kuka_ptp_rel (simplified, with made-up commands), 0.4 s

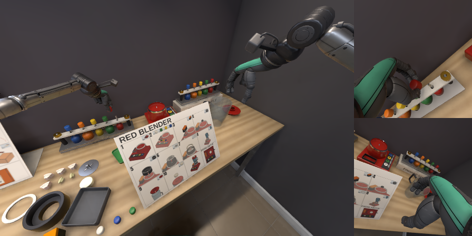R joints 85 61 -57 111 76 -84 31, 497 -218 367, -1 1 -100, 97 26 -1, 63, tips 15 7 125, 24 85 125, 6 85 125, -10 40 66, -22 39 59. L joints 92 49 -95 65 66 -55 46, 666 385 193, 1 -1 -100, -94 -35 -1, 17, tips 15 -31 124, 24 -62 125, 6 -63 125, -10 -42 56, -22 -42 51. Torso joints 323. Base. Head 0 36. Camera 111 0 571, 78 0 -63, 0 -100 0

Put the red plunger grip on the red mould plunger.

R: PTP_REL {A1 0.01, A2 0.01, A3 0.01, A4 0.06, A5 0.00, A6 -0.02, A7 0.05}
R: GRIP(62.9)
L: PTP_REL {A1 -1.10, A2 -3.43, A3 -0.12, A4 -3.68, A5 -1.41, A6 -0.61, A7 3.70}
L: GRIP(2.7)
